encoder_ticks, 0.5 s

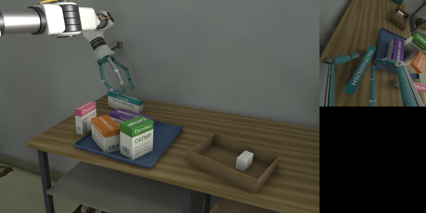R joints 96 20 -101 32 -114 104 30, 706 -377 102, -22 -59 -78, -94 34 1, 42, tips 0 -56 199, 11 7 199, -11 7 199. Torso joints 258. Base. Camera -368 -848 510, 89 26 -38, 29 -96 4
3136,2272,902,2417,747,3230,2391,42,0,-56,199,11,7,199,-11,7,199,258,0,0,2048

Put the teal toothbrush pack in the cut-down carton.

3134,2274,902,2418,746,3225,2394,42,0,-56,200,11,7,199,-11,7,199,258,0,0,2048
